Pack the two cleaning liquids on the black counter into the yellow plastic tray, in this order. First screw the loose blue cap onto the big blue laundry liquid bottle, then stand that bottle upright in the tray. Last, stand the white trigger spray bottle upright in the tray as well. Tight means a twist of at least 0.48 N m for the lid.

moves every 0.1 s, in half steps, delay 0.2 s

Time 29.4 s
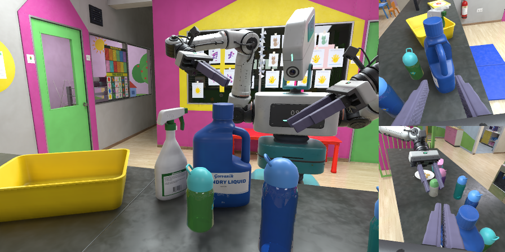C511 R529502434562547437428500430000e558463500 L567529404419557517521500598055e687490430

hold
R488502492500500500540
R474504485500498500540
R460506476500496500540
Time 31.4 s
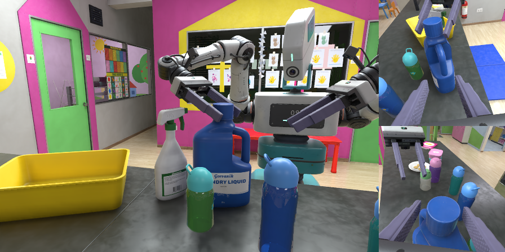C511 R528523408566549442434500425085e548473481 L567529404419557517521500598055e687490430

hold
R500500500500500500460
R500500500500500500460
R500500500500500500460
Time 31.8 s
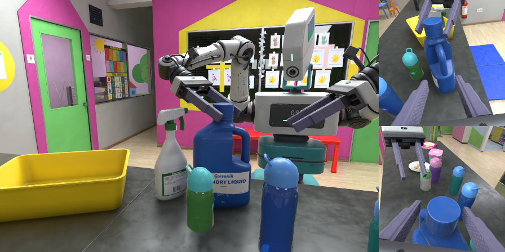C511 R528523408566549442434500425085e548473481 L567529404419557517521500598055e687490430

hold
R500500500500500500460
R500500500500500500460
R502500501500498500490
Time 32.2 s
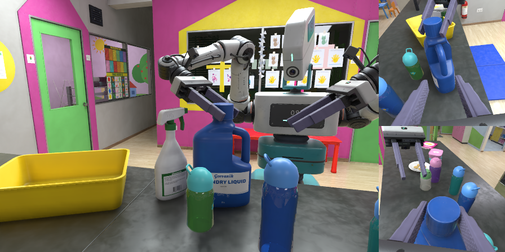C511 R527523408565549442434500425057e548473481 L567529404419557517521500598055e687490430

R501500503500498500490
R501492503500500500490
R502480501
R503460505
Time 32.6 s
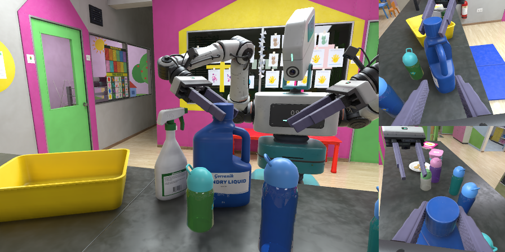C511 R527523408566549443434500425056e548473481 L567529404419557517521500598055e687490430

R506436515
R514434534
R521442562498504499500
R522456584501506498500
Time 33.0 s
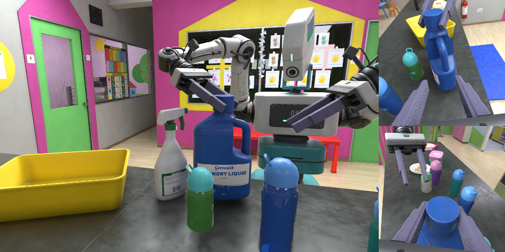C511 R529514411565549443434500425056e551470484 L567529404419557517521500598055e687490430

R518464597500506500500e541472560
R495472597500508500500e524476559
R461474590500512500500e497480552
R429476577499514502500e471486541
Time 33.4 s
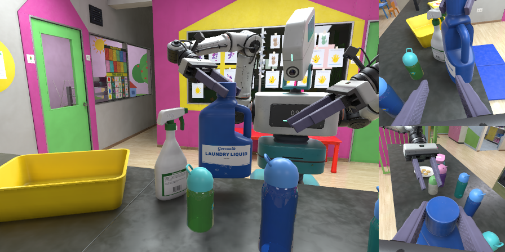C511 R532508430562549439429501429056e560464496 L567529404419557517521500598055e687490430

R411476563499516502500e455490533
R403472550497518501500e444494528
R400468540497518501500e437498523
R398464533497518501500e433504522
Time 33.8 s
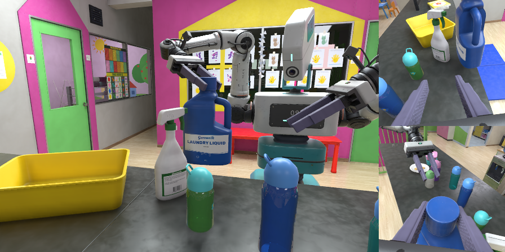C511 R514504444554550432421501438056e552462504 L567529404419557517521500598055e687490430

R396464528498518499500e434508520
R397462524498520499500e432512519
R397460518499520502500e435514518
R394462508499526502500e439518513
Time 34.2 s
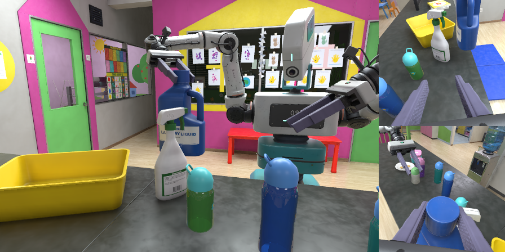C511 R491498451544549425414501450056e537463508 L567529404419557517521500598055e687490430

R389466496497532501500e447520505
R387470483497538501500e458520499
R389474471497544501500e472516490
R391478461497548503500e486514480
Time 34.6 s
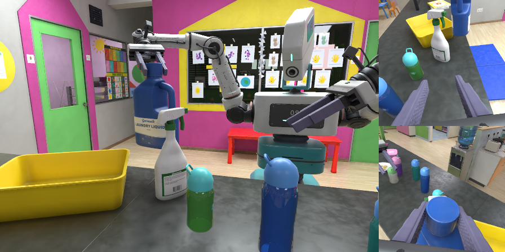C511 R467492451526550418405502470056e524468509 L567529404419557517521500598055e687490430

R393480453497552503500e494512468
R393484449497556501500e501512460
R398486446499556502500e506514451
R402486446499556504500e508518444
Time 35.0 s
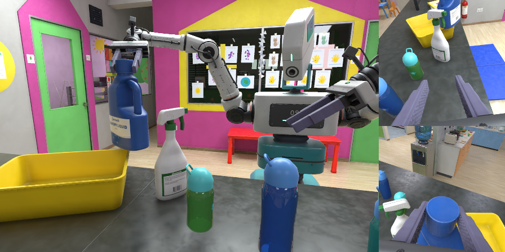C511 R442491441494550414400501508056e521471503 L567529404419557517521500598055e687490430

R404486446499556504500e508526437
R410486448499556504500e502530437
R417486451499552504500
R427484459499546504500
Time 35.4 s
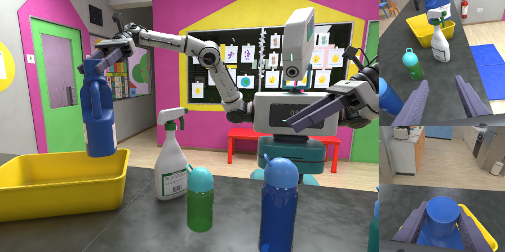C511 R421492430460551424412501547056e521477490 L567529404419557517521500598055e687490430

R438484466499540504500
R450482474499532504500
R465482480499524504500
R480482489499516504500
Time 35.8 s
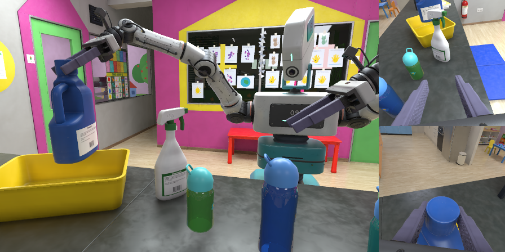C511 R406493422439551440430501571056e514487482 L567529404419557517521500598055e687490430

R497484497
R506484502
R509486503499500502500
R508486503
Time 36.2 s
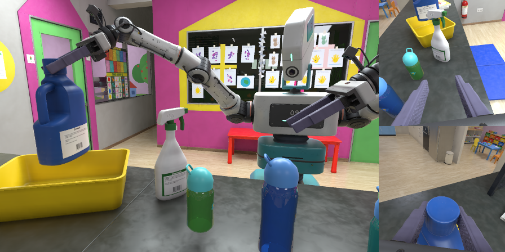C511 R402492420434550444435500576056e511490482 L567529404419557517521500598055e687490430

hold
hold
hold
hold
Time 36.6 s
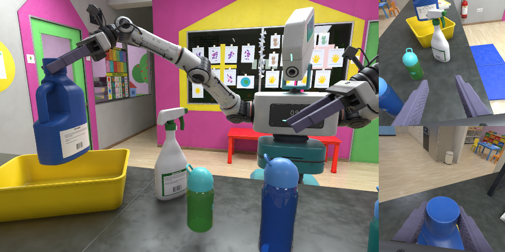C511 R402492420434550444435500576056e511490481 L567529404419557517521500598055e687490430

R502504501
R497522497
R491538495
R487544494
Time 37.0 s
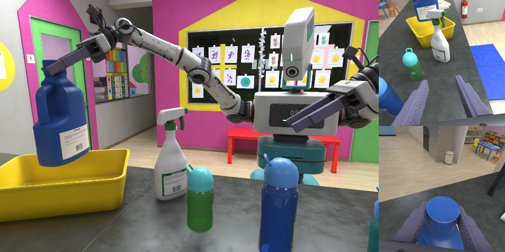C511 R401496419434550444435500576056e512491480 L567529404419557517521500598055e687490430

R487550494
R488552492
R490548492
R491544495
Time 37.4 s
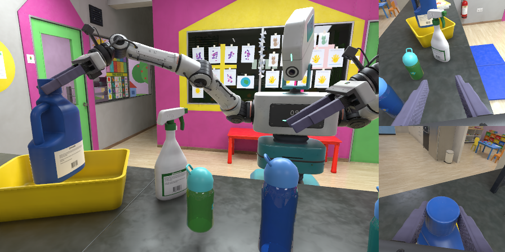C511 R397509417434550444435500576056e512495476 L567529404420557517521500598055e687490430

R496534501499502502500
R501526503
R506516502
R506508502
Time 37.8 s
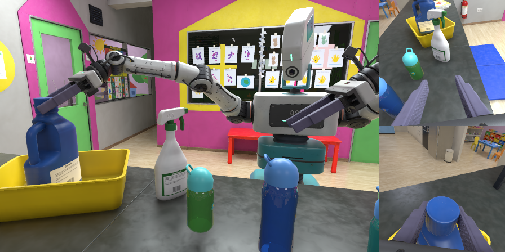C511 R395521416433550444436500577056e512498473 L567529404420557517521500598055e687490430

R505500504
R504506501500500500529
R502504501
hold
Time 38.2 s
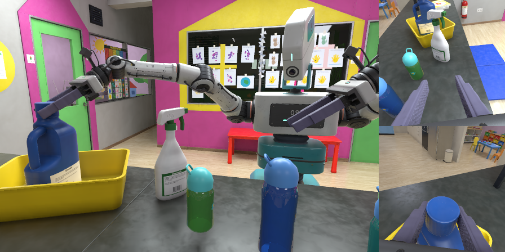C511 R395522416433549444436500577056e513499472 L567529404419557517521500598055e687490430

hold
hold
hold
hold
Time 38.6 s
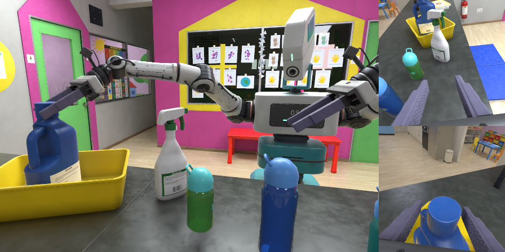C511 R395522416433549444436500577085e513499472 L567529404419557517521500598055e687490430

hold
hold
R516482514
R535462527500496500496
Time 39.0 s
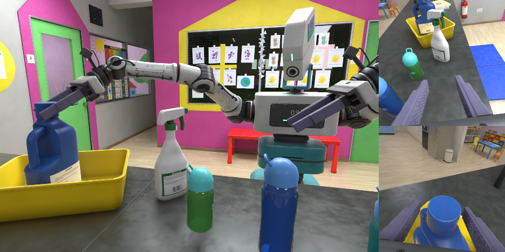C511 R395522416433549444436500577085e513499472 L567529404419557517521500598055e687490430

R567450533497482501500
R590458535497468503489
R601478526494454504500e540424558
R607500515494442504493e512440570
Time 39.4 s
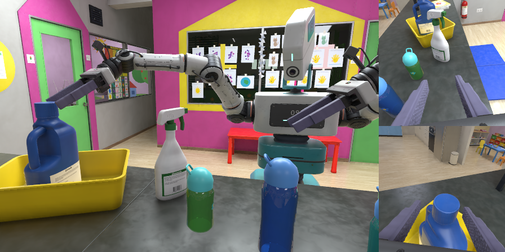C511 R409513422440547435427500568074e523485476 L567529404419557517521500598055e687490429

R607510509492436504500e490458568
R607512507490434503493
R607512509491434501500
R608514511492434499494
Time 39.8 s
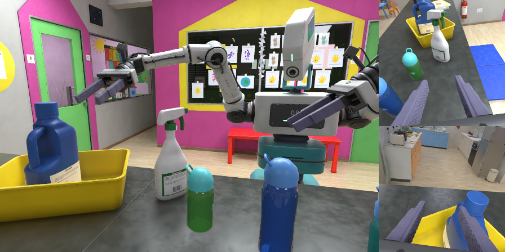C511 R432514425473540412404499529060e524475490 L567529404419557517521500598055e687490430

R607514513490434499500
R606514517491436497494
R604520518492436497500
R600526515492436497496
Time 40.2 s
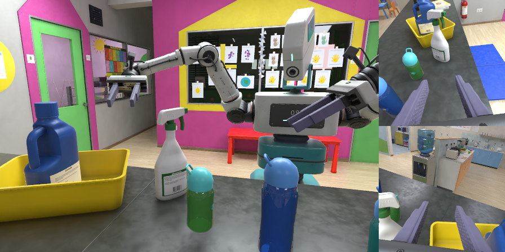C511 R455517428517533407402500482048e516476498 L567529404419557517521500598055e687490430

R592540510493440496500
R577554505494446494500
R554556497496458494500
R532550494497472497500
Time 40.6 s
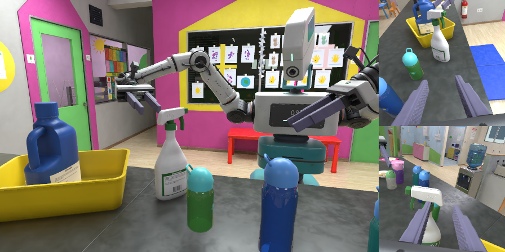C511 R475525430556527422419500442044e507483497 L567529404419557517521500598055e687490430

R516530495498486499500
hold
hold
hold
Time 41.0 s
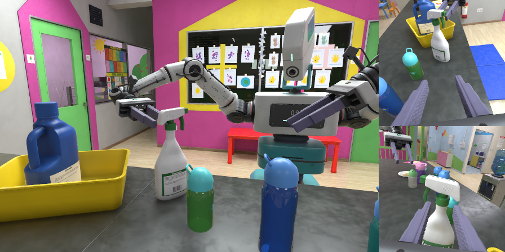C511 R480532429566525429427499431044e503489494 L567529404419557517521500598055e687490430

R513508486
R529514470
R536514462
R536512463
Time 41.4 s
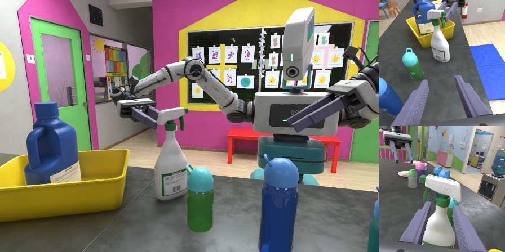C511 R483533426566525429427500432044e505488492 L567529404419557517521500598055e687490430

R529512470
R522508478501500498460
R511504487500500500460
R503500497500500500460
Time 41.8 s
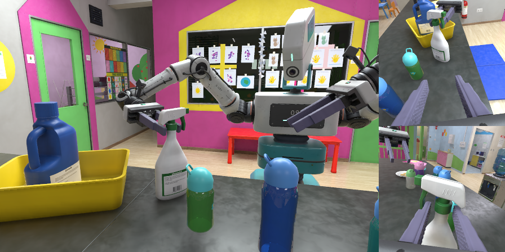C511 R489536419566525429427500432044e509487489 L567529404419557517521500598055e687490430

R500500500500500500460
R500500500500500500490
R502500501500500500490
R500496500500500500490
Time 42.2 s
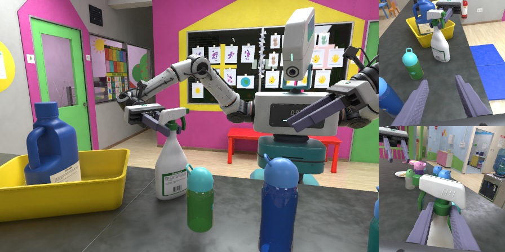C511 R489536418566525429427500432032e509487488 L567529404419557517521500598055e687490430

R498474499500502500500
R496448501500504500500
R496414501497506501500
R491396501498510499500e521462532
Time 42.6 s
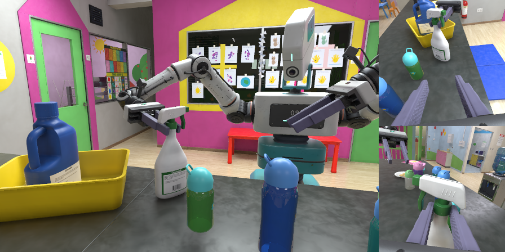C511 R489531418565526428426501433032e511485489 L567529404419557517521500598055e687490430

R478386501498518499500
R461390504498528499500
R436414502496540501500
R413446500496552501500e532476513
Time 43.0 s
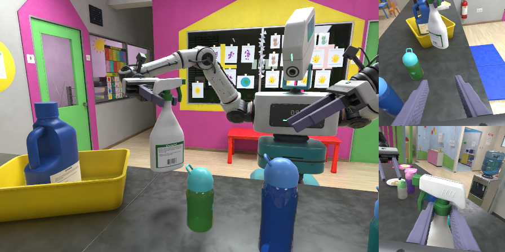C511 R483509419555526420417501444032e516476496 L567529404419557517521500598055e687490430

R395478492498556499500e527490488
R386494481501556498500
R379502470500556500500
R377504465498554499500
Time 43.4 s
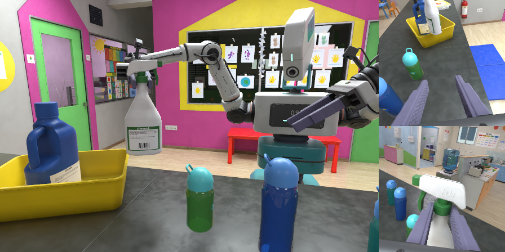C511 R461502417519526405402500481032e522473496 L567529404419557517521500598055e687490430

R387506466498548499500
R401506469500542500500
R424504476500534500500
R447500482500524500500
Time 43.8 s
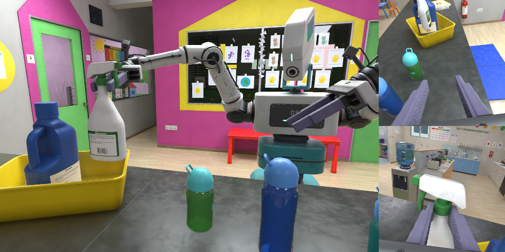C511 R436504409483525405402500517032e521478488 L567529404419557517521500598055e687490430

R473498491500512500500
hold
hold
hold
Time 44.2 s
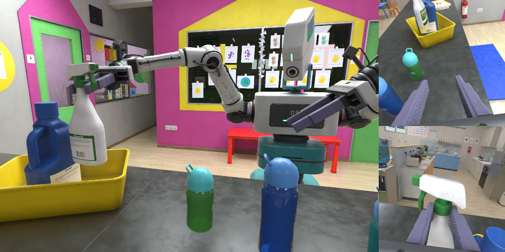C511 R429505407473525407404500528032e521480485 L567529404419557517521500598055e687490430

hold
hold
R504494501497500501500
hold
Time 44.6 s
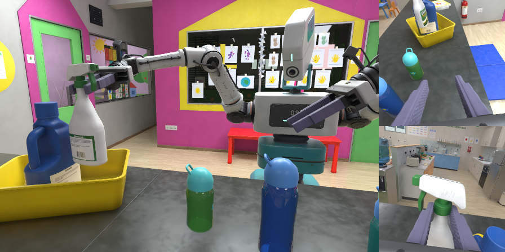C511 R429505407473526407404500528032e521480485 L567529404419557517521500598055e687490430

hold
hold
R502512501
R502530501
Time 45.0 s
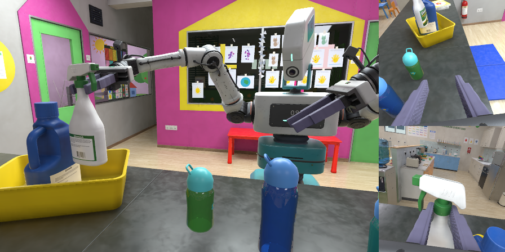C511 R429505407473525407404500528032e521480485 L567529404419557517521500598055e687490430

R501546503
R501552503
R503558503e488510498
R504560501e486512497
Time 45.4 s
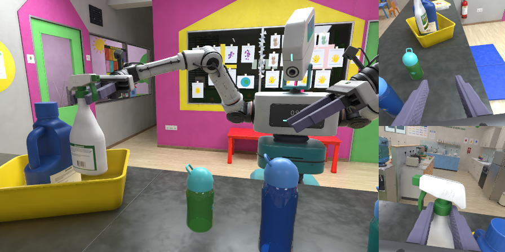C511 R429515407472524407404500528032e520481484 L567529404419557517521500598055e687490430

R504558501e487514494
R504552501e487514494
R504542501e489512494
R504534501e489512494
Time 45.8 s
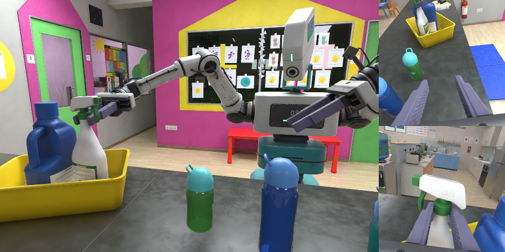C511 R429528407472524407404500528032e517484483 L567529404419557517521500598055e687490430

R501524503e492508497
R501516503e494506498
Re498502499
R502504501500500500512
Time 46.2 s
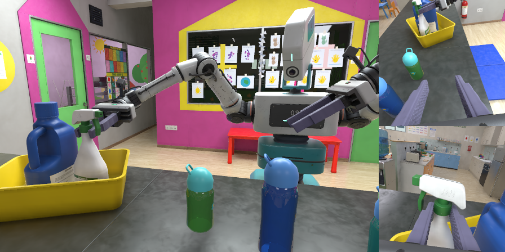C511 R429535407473524407404500528032e515487482 L567529404419557517521500598055e687490430

hold
hold
hold
R502502501
